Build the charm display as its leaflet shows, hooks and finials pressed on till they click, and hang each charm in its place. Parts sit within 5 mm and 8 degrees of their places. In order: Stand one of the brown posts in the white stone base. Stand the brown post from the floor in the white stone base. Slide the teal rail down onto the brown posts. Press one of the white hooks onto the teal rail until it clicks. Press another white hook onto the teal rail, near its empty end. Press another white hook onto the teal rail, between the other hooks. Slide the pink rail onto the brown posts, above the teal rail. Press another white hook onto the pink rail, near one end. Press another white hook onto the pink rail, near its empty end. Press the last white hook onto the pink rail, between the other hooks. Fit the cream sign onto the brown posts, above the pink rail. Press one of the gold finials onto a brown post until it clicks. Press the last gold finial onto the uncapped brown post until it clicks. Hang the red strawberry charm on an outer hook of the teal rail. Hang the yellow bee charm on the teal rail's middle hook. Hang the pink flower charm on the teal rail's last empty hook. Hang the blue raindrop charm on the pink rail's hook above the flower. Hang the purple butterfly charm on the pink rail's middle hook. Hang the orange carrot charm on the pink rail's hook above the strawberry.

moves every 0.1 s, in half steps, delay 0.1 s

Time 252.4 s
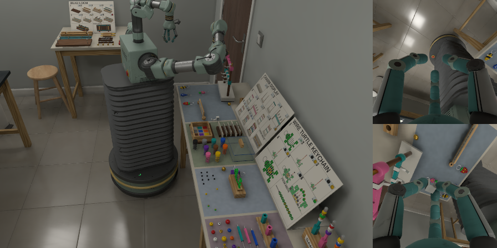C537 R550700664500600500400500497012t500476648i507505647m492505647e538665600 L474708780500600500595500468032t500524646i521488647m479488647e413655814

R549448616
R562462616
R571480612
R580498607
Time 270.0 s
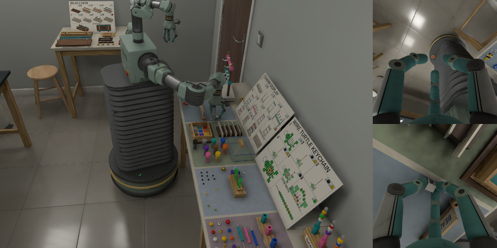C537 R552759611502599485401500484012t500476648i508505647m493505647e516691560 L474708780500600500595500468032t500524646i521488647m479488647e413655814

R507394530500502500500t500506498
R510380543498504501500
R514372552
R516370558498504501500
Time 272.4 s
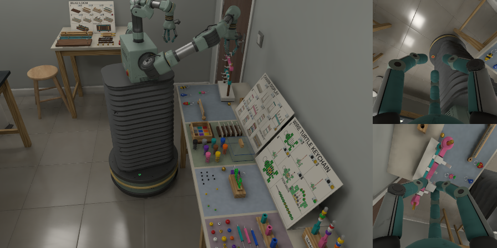C537 R574694692500599484400499498012t500476648i508505647m493505647e537651642 L474708780500600500595500468032t500524646i521488647m479488647e413655814

hold
hold
hold
hold
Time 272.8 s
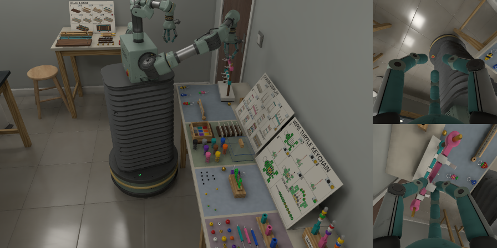C537 R574699692500599484400500498012t500476648i508505647m493505647e539654642 L474708780500600500595500468032t500524646i521488647m479488647e413655814

R499500496
R500500493
hold
hold
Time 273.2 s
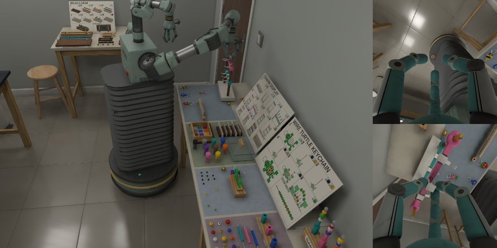C537 R574699692500599484400500497012t500476648i508505647m493505647e539654641 L474708780500600500595500468032t500524646i521488647m479488647e413655814

hold
R498500497501504504500
R499502498500506507500
R499506498500506507500
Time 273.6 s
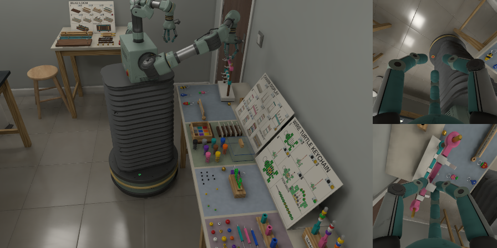C537 R574699692499599485400499498012t500476648i508505647m493505647e539654641 L474708780500600500595500468032t500524646i521488647m479488647e413655814

R499508498
R498510497
R498510494
R499510496
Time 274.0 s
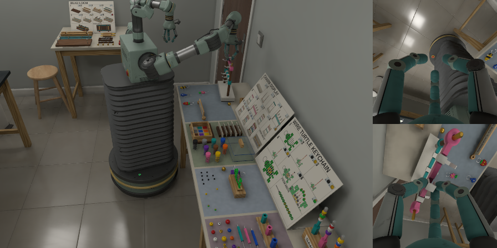C537 R574701692496599485400496501012t500476648i508505647m493505647e539655642 L474708780500600500595500468032t500524646i521488647m479488647e413655814

R499510496
hold
hold
hold
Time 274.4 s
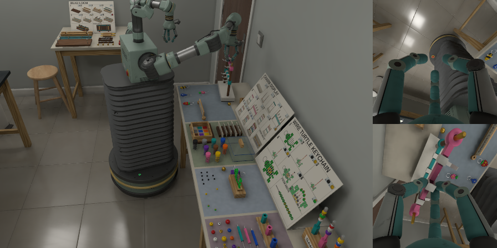C537 R574702692496599484400496500012t500476648i508505647m493505647e540656642 L474708780500600500595500468032t500524646i521488647m479488647e413655814

hold
R498508497
R498516497
R498522497
R498518497
hold
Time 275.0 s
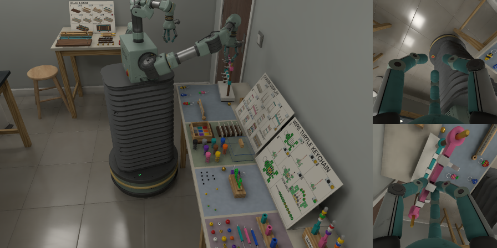C537 R574705692496599484400496500012t500476648i508505647m493505647e541658641 L474708780500600500595500468032t500524646i521488647m479488647e413655814

hold
hold
R498504497
R498508497
R498512497
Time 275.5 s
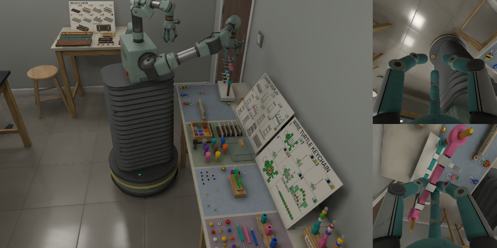C537 R574706692496599485400496500012t500476648i508504647m493505647e541659640 L474708780500600500595500468032t500524646i521488647m479488647e413655814

R498516497
R499520496
R500522497m499496500
R500518497
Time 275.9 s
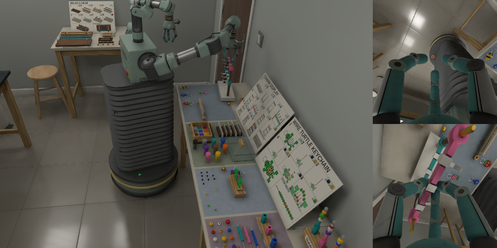C537 R574707692497599485400497501012t500476648i508505648m493505647e541660640 L474708780500600500595500468032t500524646i521488647m479488647e413655814

Rm500498500
Ri498498499
Rt500504499
hold
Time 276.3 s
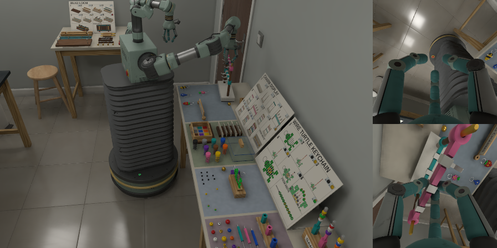C537 R574708692497599485400497501012t500476648i509505647m493505647e541660640 L474708780500600500595500468032t500524646i521488647m479488647e413655814

hold
R499518496
R499522496
hold
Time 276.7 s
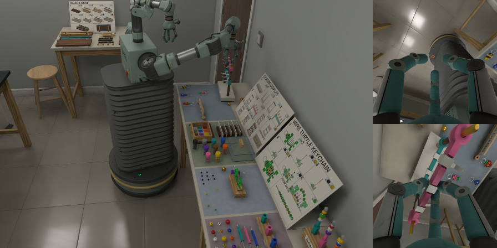C537 R574708692497599485400497501012t500476648i509505647m493504647e541660640 L474708780500600500595500468032t500524646i521488647m479488647e413655814

hold
hold
hold
R500510497i499499500m501499499
R500504497
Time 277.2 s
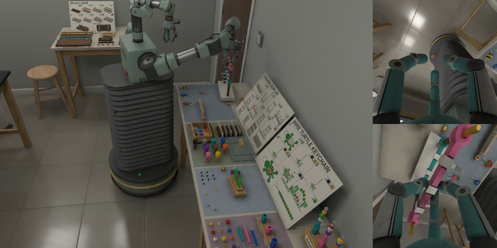C537 R574709692497599485400497501014t500476648i509505646m491504648e542661640 L474708780500600500595500468032t500524646i521488647m479488647e413655814

R500496497
R499490496i499498500
hold
R496492495
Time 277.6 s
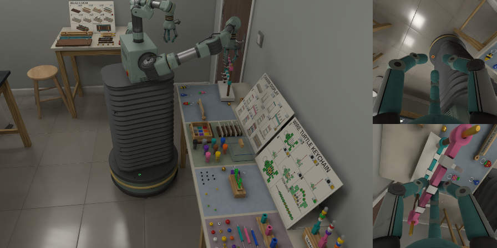C537 R574708692496599484400496500014t500476648i509506647m490505648e541660641 L474708780500600500595500468032t500524646i521488647m479488647e413655814

hold
hold
hold
hold
R499502498i499498499
